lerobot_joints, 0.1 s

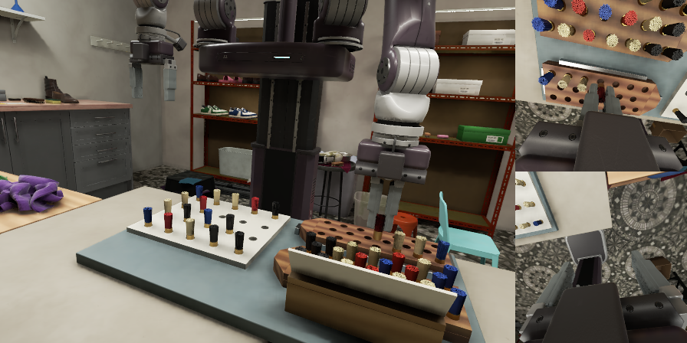R joints 3 21 25 128 0 6 -3, 318 -200 249, 0 0 -100, 0 -100 0, 94. L joints 26 57 31 75 1 16 -25, 427 364 86, 0 0 -100, 1 -100 0, 13. Torso joints 901. Base. Camera 915 362 270, -88 -39 -25, -42 91 6
{"right_j1.pos": 2.8, "right_j2.pos": 20.7, "right_j3.pos": 25.4, "right_j4.pos": 128.2, "right_j5.pos": -0.1, "right_j6.pos": 5.8, "right_j7.pos": -2.7, "right_grip.pos": 100, "left_j1.pos": 25.6, "left_j2.pos": 57.3, "left_j3.pos": 31.0, "left_j4.pos": 75.0, "left_j5.pos": 0.5, "left_j6.pos": 16.4, "left_j7.pos": -25.4, "left_grip.pos": 14, "t1.pos": 901.4, "forward.pos": 0.0, "left.pos": 0.0, "turn_left.pos": 0.0}

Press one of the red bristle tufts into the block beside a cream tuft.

{"right_j1.pos": 2.8, "right_j2.pos": 20.7, "right_j3.pos": 25.4, "right_j4.pos": 128.2, "right_j5.pos": -0.2, "right_j6.pos": 5.7, "right_j7.pos": -2.5, "right_grip.pos": 100, "left_j1.pos": 25.7, "left_j2.pos": 58.1, "left_j3.pos": 31.1, "left_j4.pos": 74.4, "left_j5.pos": 0.3, "left_j6.pos": 16.0, "left_j7.pos": -25.3, "left_grip.pos": 0, "t1.pos": 901.4, "forward.pos": 0.0, "left.pos": 0.1, "turn_left.pos": 0.0}
